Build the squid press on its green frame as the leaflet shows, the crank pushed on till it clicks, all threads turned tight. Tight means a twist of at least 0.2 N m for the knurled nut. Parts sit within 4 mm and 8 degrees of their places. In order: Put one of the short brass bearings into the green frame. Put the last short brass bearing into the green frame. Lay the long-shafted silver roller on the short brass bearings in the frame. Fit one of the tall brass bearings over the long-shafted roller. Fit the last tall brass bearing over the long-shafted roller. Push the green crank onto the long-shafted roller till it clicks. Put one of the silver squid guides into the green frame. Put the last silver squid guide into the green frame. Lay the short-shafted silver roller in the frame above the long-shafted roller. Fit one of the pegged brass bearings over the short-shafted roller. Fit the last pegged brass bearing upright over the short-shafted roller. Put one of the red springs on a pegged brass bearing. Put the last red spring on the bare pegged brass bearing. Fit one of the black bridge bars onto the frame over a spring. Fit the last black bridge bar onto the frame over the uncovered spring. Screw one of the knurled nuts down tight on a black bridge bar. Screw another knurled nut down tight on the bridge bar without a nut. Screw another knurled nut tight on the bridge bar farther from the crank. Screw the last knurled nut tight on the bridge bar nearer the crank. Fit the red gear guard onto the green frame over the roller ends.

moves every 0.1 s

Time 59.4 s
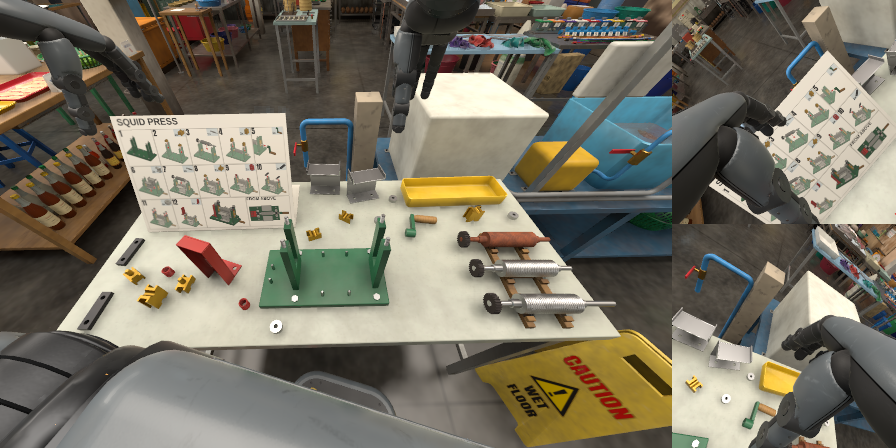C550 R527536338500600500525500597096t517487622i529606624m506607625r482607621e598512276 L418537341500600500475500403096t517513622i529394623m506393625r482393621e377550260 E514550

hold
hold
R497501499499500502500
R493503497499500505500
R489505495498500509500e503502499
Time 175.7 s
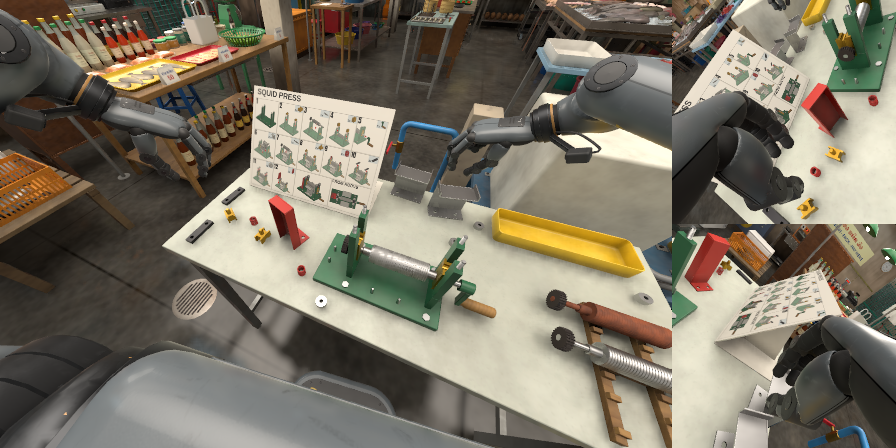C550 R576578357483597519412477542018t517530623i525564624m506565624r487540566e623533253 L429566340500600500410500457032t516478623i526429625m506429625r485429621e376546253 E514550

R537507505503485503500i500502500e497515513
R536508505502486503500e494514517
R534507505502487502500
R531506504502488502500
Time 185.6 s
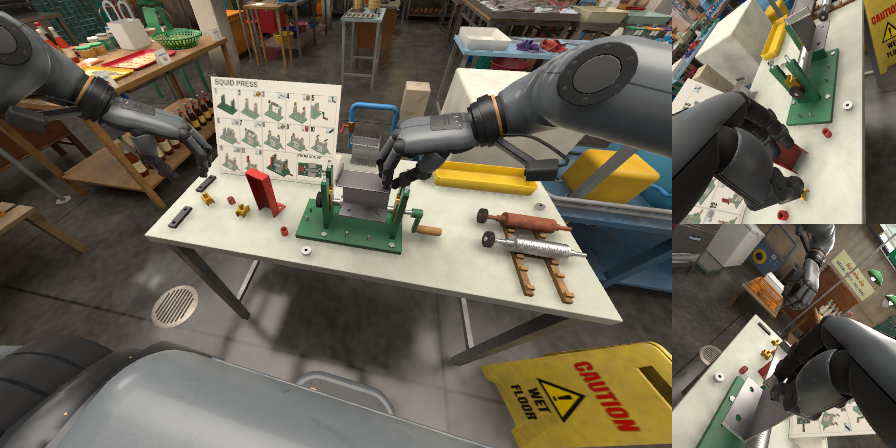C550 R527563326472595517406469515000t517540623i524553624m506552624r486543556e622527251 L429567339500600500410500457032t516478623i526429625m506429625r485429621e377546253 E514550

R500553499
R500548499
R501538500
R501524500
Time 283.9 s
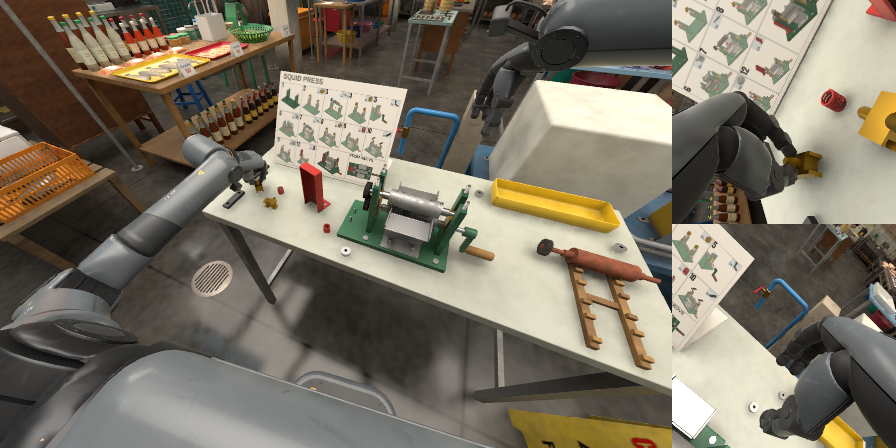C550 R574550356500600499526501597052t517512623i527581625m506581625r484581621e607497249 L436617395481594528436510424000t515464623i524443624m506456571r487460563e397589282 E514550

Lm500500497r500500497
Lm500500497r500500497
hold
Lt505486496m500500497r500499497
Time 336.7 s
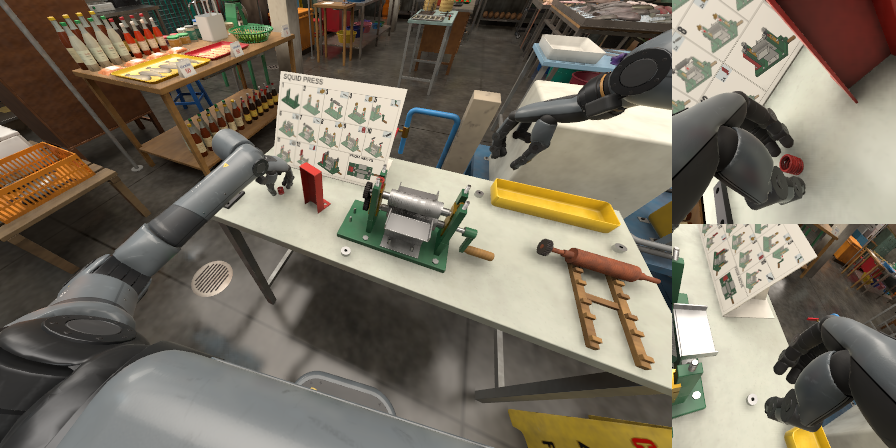C550 R593567351500600499465501594026t517526624i525568625m506568624r487540566e619511241 L456620389488599509435499424035t517479624i526427625m506427625r487460567e404591290 E514550

hold
Lt500497500i500504500m500502500
Lt500491500i499509500m500508500
Lt500487500i499513500m500512500
Lt500494500i499507500m500511500
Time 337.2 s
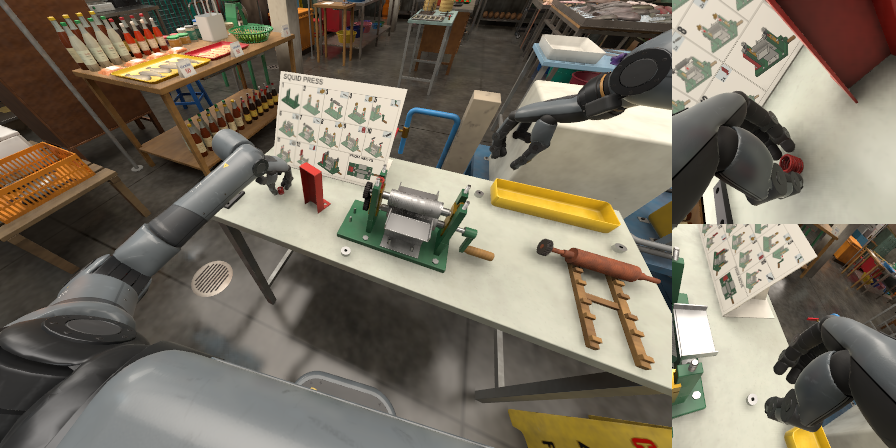C550 R593567351500600499465501594026t517526624i525568625m506568624r487540566e619511241 L456620389488599509435499424020t517471624i525436625m506434625r487460567e404591290 E514550

Lt500494499i500505499
Li500504499m500500499r500500499
Lt501492497i500505498m500500498r500500497
Lt501491497i500506498m500501498
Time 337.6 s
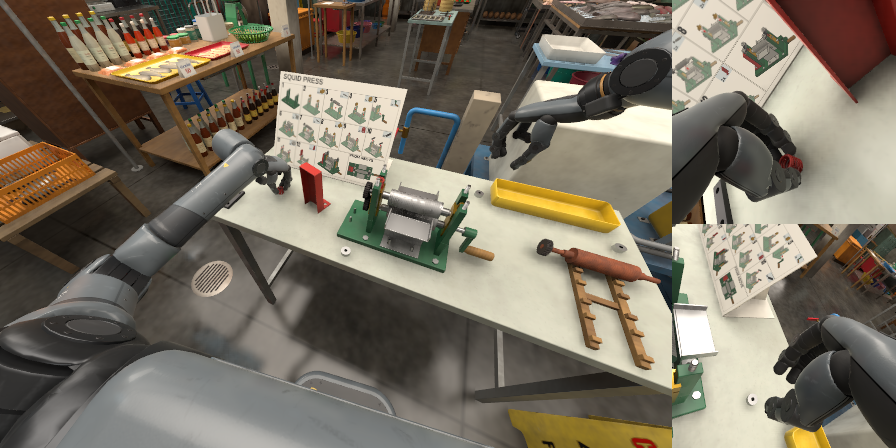C550 R593567351500600499465501594026t517526624i525568625m506568624r487540566e619511241 L456620389488599509435499424014t517469624i525438625m506438624r487460566e404591290 E514550

Lt501491498i499507498m500504499r500500497
Lr500500497
Lt501491498r500500497
Lr500500497
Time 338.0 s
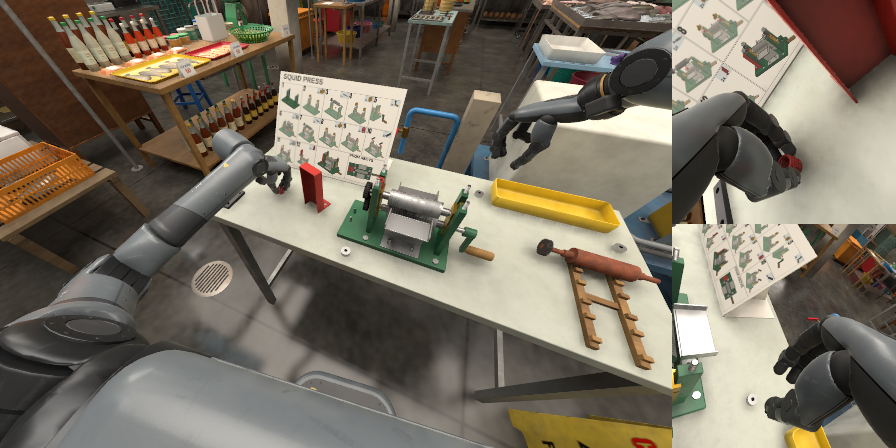C550 R593567351500600499465501594026t517526624i525568625m506568624r487540566e619511241 L456620389488599509435499424013t517468624i525439625m506439624r487460562e404591290 E514550

Lr500500497
L500499499t502490497
L500491499r500499497
L500481500
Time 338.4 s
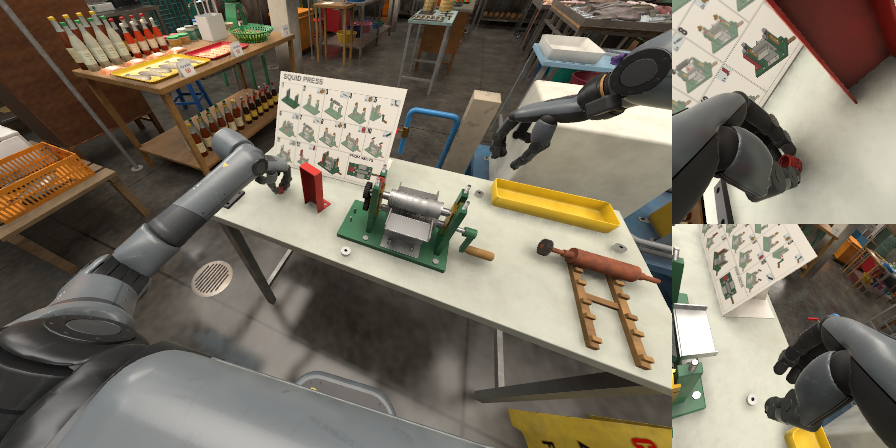C550 R593567351500600499465501594026t517526624i525568625m506568624r487540566e619511241 L456619389488599509435499424012t517468624i525439625m506439624r487459559e404590290 E514550

L500467501t501490497i499507498m500504498
L500455500r500499499
L500446500t501489497
L501444499
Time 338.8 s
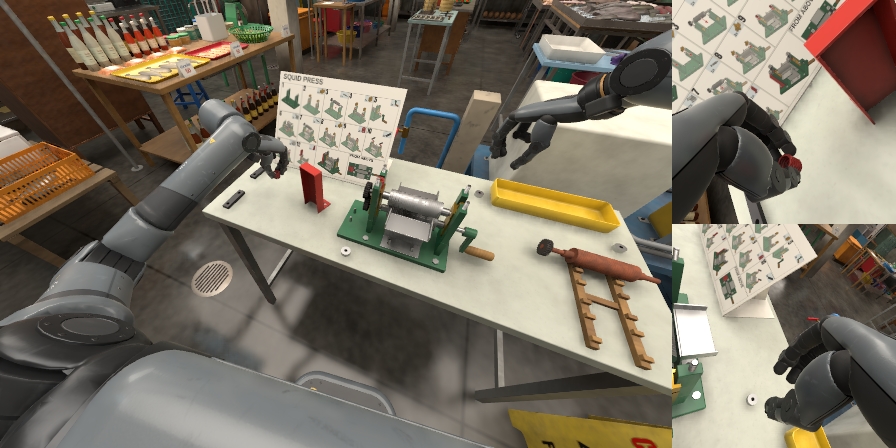C550 R593567351500600499465501594026t517526624i525568625m506568624r487540566e619511241 L456604389488599509435499424012t517468623i525439625m506439624r487458557e403584295 E514550

L505445497500501500500
L513449494500503500500
L525461488500508500500
L538474482500513500500
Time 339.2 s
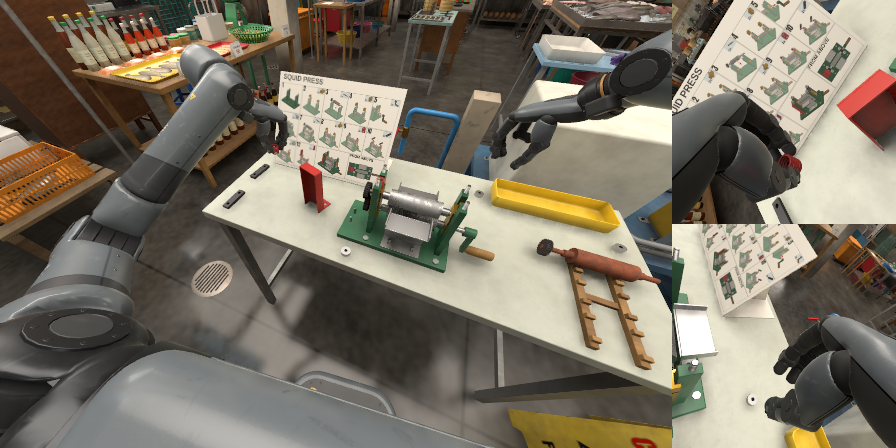C550 R593567351500600499465501594026t517526624i525568625m506568624r487540566e619511241 L460581387489599510433500426012t516468623i525439625m506439624r487458557e405577302 E514550

L546485478500516500500
L549489476500517500500
L550491475499516500500
L550490476500516500500
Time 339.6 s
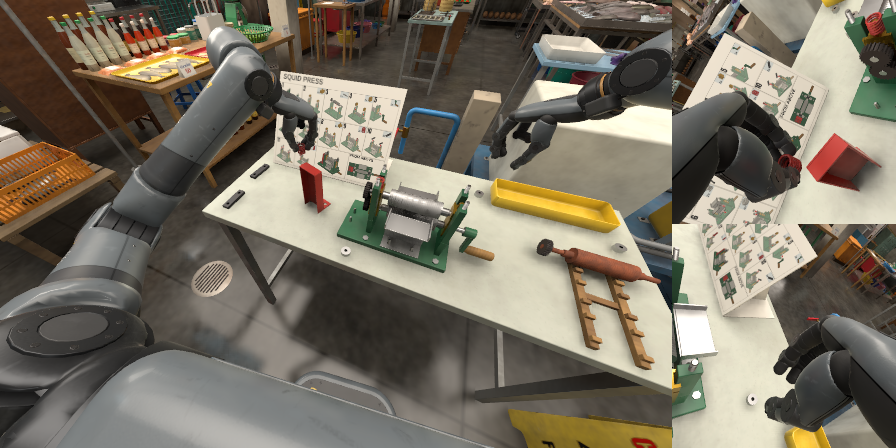C550 R593567351500600499465501594026t517526624i525568625m506568624r487540566e619511241 L483574376491599512416499446012t516468623i525439625m506439624r487458557e412576308 E514550

L550490476500516499500
L550490476500516499500
L549491476499516500500
L549491476500516500500
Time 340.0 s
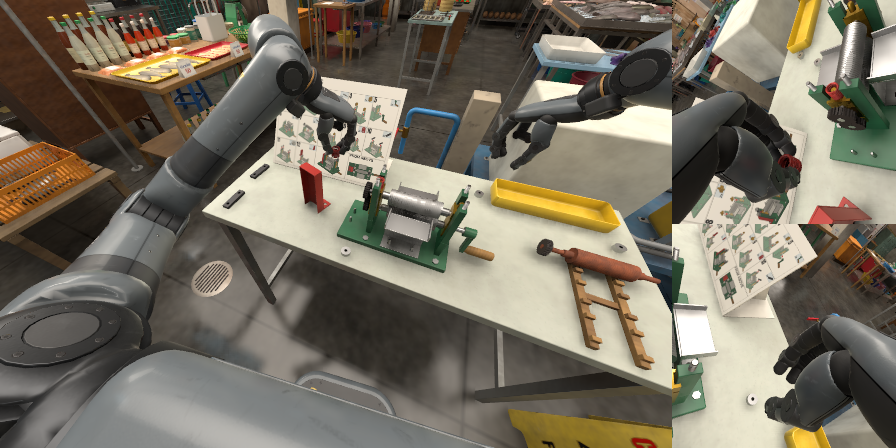C550 R593567351500600499465501594026t517526624i525568625m506568624r487540566e619511241 L504570366494599513405499468012t516468623i525439625m506439624r487458557e423574315 E514550

L549491476500516500500
L548491476500516499500t503488497i499508498r500499500
L548491476500516499500
L549490476500516499500
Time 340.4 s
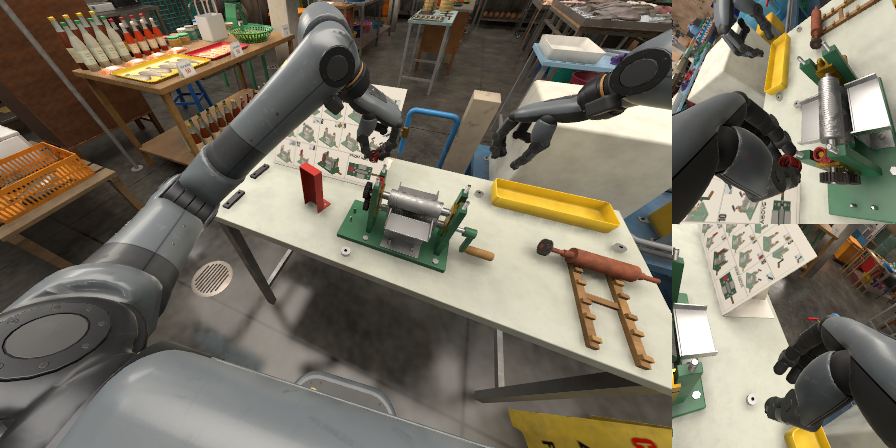C550 R593567351500600499465501594026t517526624i525568625m506568624r487540566e619511241 L526567356498599514400499491012t517468624i525439625m506439624r486457557e436571320 E514550

L550490477500516500500i499508497
L549491477500515500500
L549491476500516499500
L549491476500516499500
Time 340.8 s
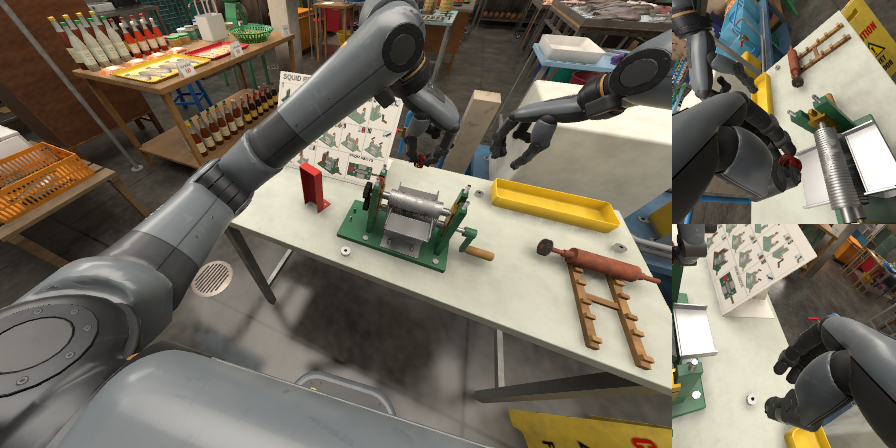C550 R593567351500600499465501594026t517526624i525568625m506568624r487540566e619511241 L544563347500599514401499512012t518468624i525439625m506439624r486457557e453565324 E514550

L548493477500516499500
L546497477500516500500
L537512482500513500500
L525529488500507499500
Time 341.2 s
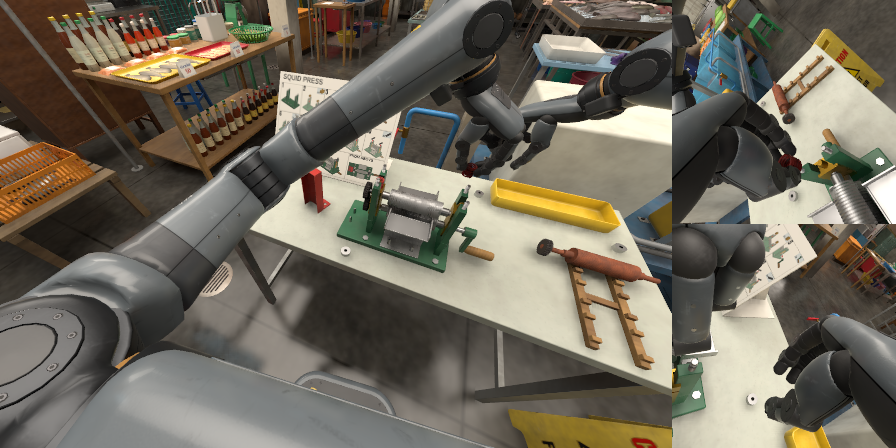C550 R593567351500600499465501594026t517526624i525568625m506568624r487540566e619511241 L565561337504599514406499535012t518468624i525439625m506439624r486457557e470560322 E514550

L512533495500503499500
L503526498
L499514500
L499505500
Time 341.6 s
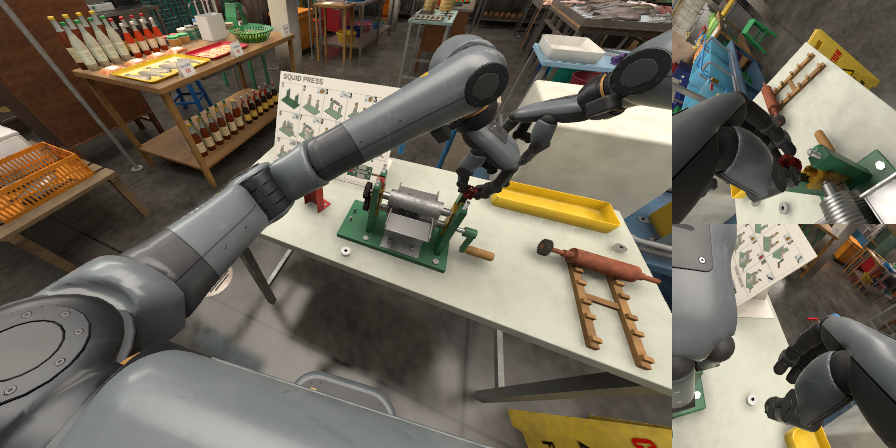C550 R593567351500600499465501594026t517526624i525568625m506568624r487540566e619511241 L570574335505599513408499540012t518468624i525439625m506439624r486457557e470566321 E514550

Lt501488496m500503499
hold
hold
L499501500498500499500
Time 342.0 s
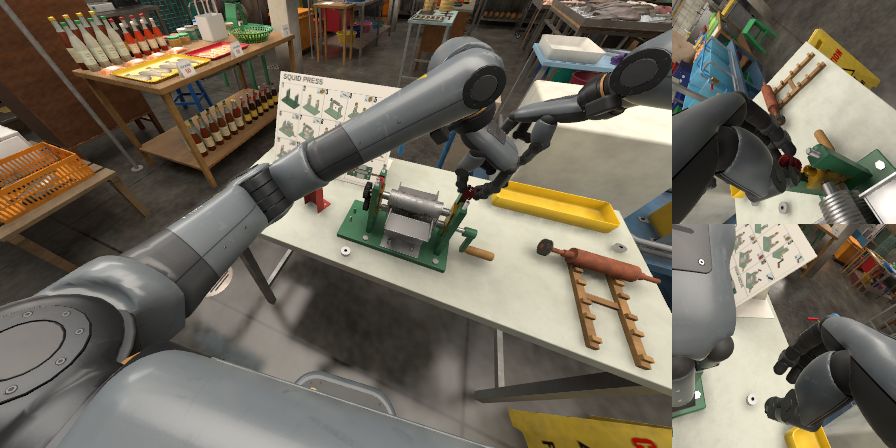C550 R593567351500600499465501594026t517526624i525568625m506568624r487540566e619511241 L570574335505599513408499540012t517467623i525439625m506439624r486457557e470566321 E514550

L499502501495500498500
L500506501495499498500
L500511501496499498500
L500513500498500499500
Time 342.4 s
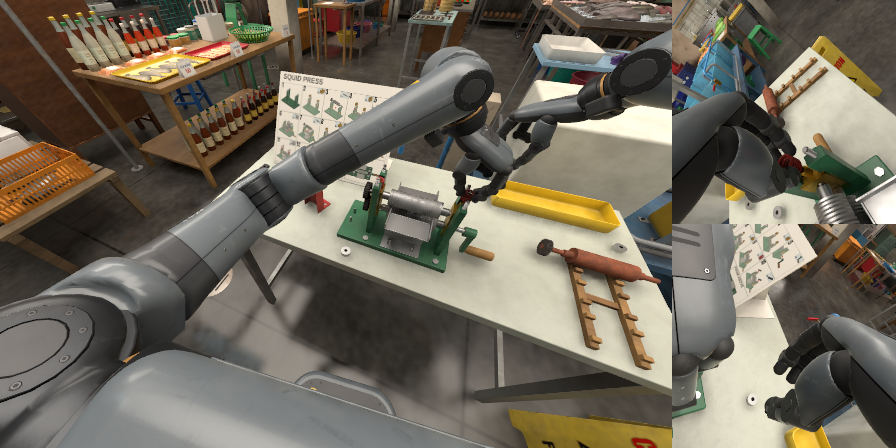C550 R593567351500600499465501594026t517526624i525568625m506568624r487540566e619511241 L570577335507599507408504539012t517467623i525439625m506439624r486457557e469569320 E514550

L500511500
L500511500
L499511500
L499507500
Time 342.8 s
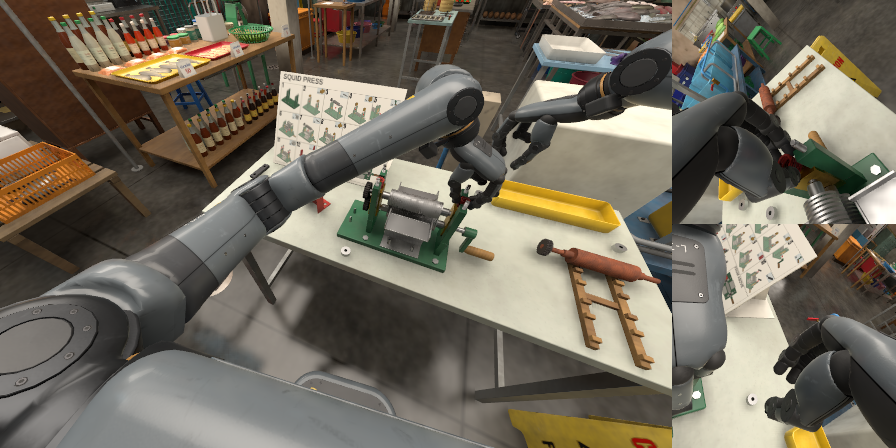C550 R593567351500600499465501594026t517526624i525568625m506568624r487540566e619511241 L570581335508599507408505539012t517467623i525439625m506439624r486457557e468572320 E514550

hold
hold
Lt501491498i499507498
Lt501496499i500503499m500502499
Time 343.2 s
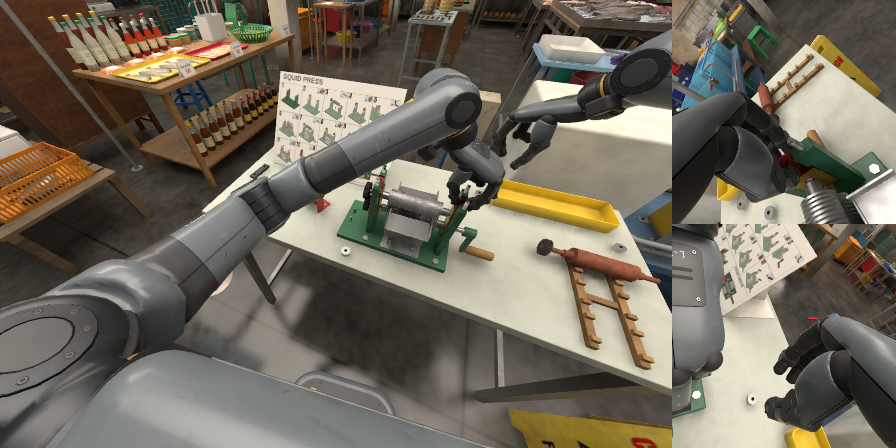C550 R593567351500600499465501594026t517526624i525568625m506568624r487540566e619511242 L570582335508599507408504539012t517467623i525439625m506439624r486457557e468572320 E514550

Lt500501500i500499500m500499500
hold
Lt500501500i500498500m500498500
Lt500502500i500498500m500497500
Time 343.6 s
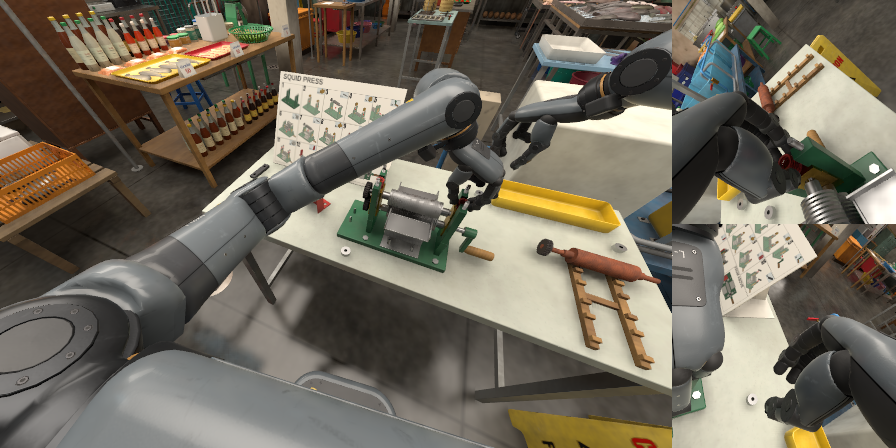C550 R593567351500600499465501594026t517526624i525568625m506568624r487540566e619511241 L570582335508599507408504539016t516470624i525437625m506437624r486457557e468572320 E514550

Lt500504500i500495500m500495500
Lt500505500i501494500m500495500r500502504
Li500496499m500497500r500503507
Lr500502507
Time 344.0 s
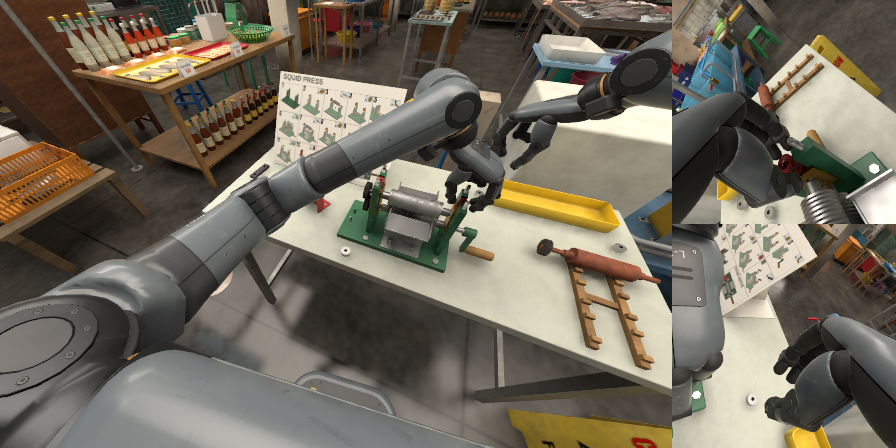C550 R593567351500600499465501594026t517526624i525568625m506568624r487540566e619511241 L570582335508599507408504539026t516474624i525431625m506432624r487460562e468572320 E514550

Lr500501505
L500495500r500500503
L500489500i500501500r500500502
L500482500
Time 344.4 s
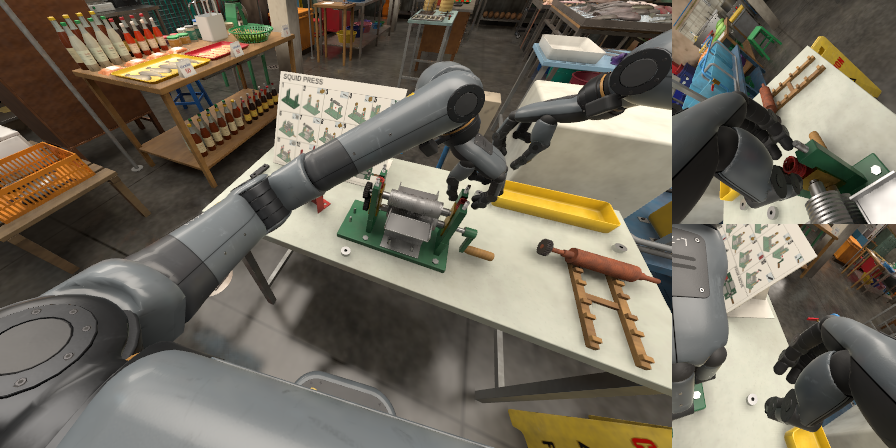C550 R593567351500600499465501594026t517526624i525568625m506568624r487540566e619511241 L570580335508599507408505539026t516475624i525432624m506432624r487460566e468571320 E514550

L500477499r500500501
L500479500
L500484500
L500492500
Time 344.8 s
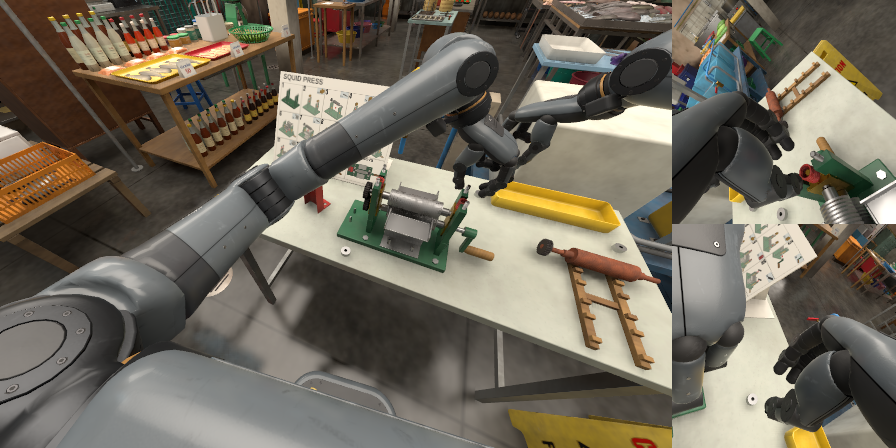C550 R593567351500600499465501594026t517526624i525568625m506568624r487540566e619511241 L570572335508599507408505539026t516475624i525432624m506432624r487460567e470566321 E514550

L500496500
L500499500
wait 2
Lt500502501i500496502m500502499
Lt500513502i501485503m500513490
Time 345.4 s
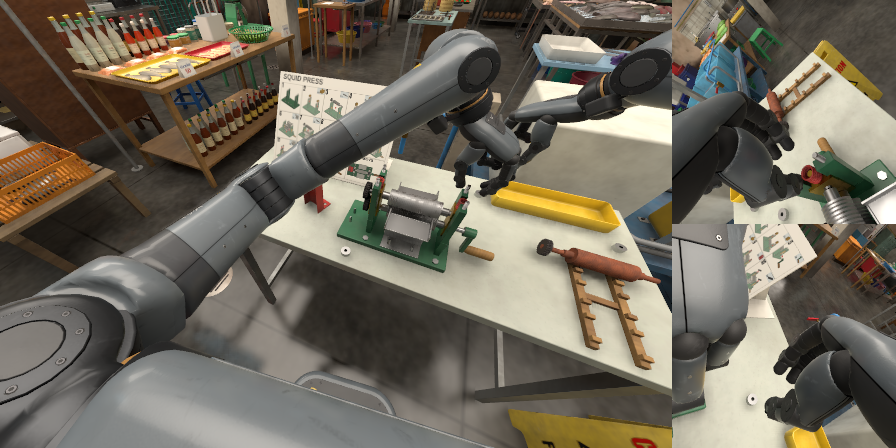C550 R593567351500600499465501594026t517526624i525568625m506568624r487540566e619511241 L570571335508599507408505539027t516475624i526431625m506432624r487460567e470566321 E514550

Lt500526501i502473501m500524472
Lt501532498i503470498m500520460
Lt500526496i502478496m500508466
Lm500501480
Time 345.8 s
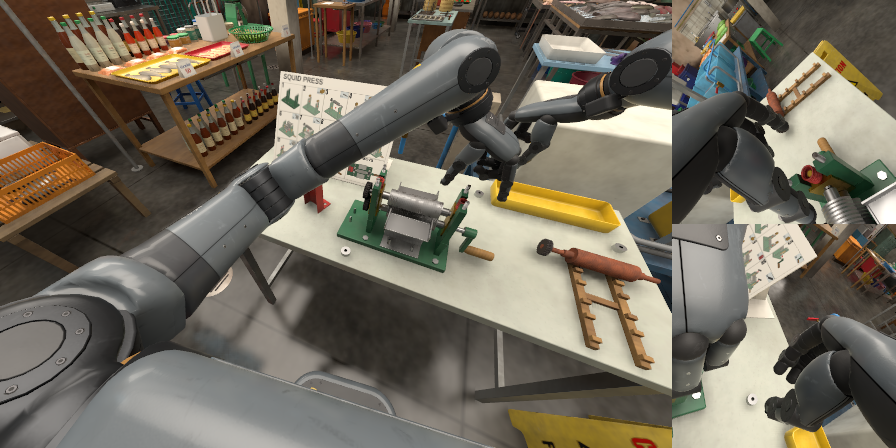C550 R593567351500600499465501594026t517526624i525568625m506568624r487540566e619511241 L570571335508599507408505539064t517507624i529398625m506456584r487460567e470566321 E514550

Lt500506498m500501492
Lm500501496
hold
hold
hold
